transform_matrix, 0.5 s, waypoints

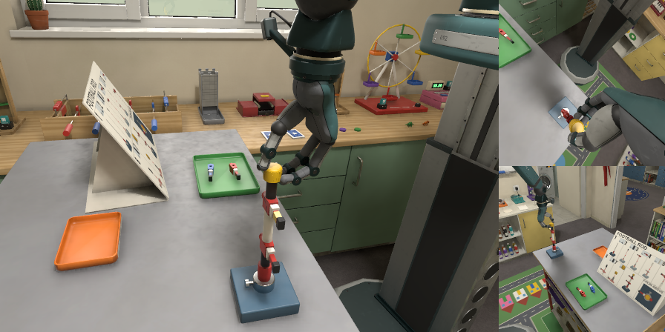R 591 98 1055, 60 -7 -80, -79 9 -60, 22, tips 15 26 124, 25 64 126, 7 63 125. Base. Camera 809 459 1282, -39 -79 -47, -91 42 4
matrix: -0.111 -0.793 0.599 0.591 -0.994 0.089 -0.067 0.098 0.000 -0.602 -0.798 1.055; gripper: 0.022; thumb: 0.015 0.026 0.124; index: 0.025 0.064 0.126; middle: 0.007 0.063 0.125
base: 0.000 0.000 0.000

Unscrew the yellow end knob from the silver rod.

matrix: 0.002 -0.798 0.602 0.592 -1.000 -0.002 0.001 0.097 0.000 -0.602 -0.798 1.054; gripper: 0.038; thumb: 0.015 0.017 0.125; index: 0.025 0.075 0.126; middle: 0.006 0.073 0.125
